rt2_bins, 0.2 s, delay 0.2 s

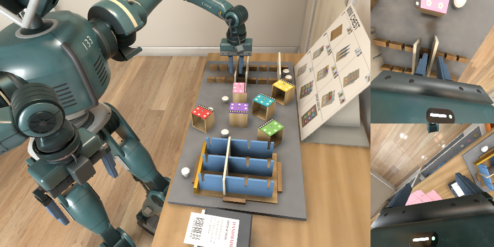R 373 -195 257, 0 0 -100, 0 100 0, 110. L 272 535 74, 0 0 -100, -91 -42 0, 24. Base. Camera 749 -303 706, -50 54 -68, 79 60 -11

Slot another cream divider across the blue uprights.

0 128 128 128 128 128 128 0 128 128 128 128 128 128 199 128 128 128
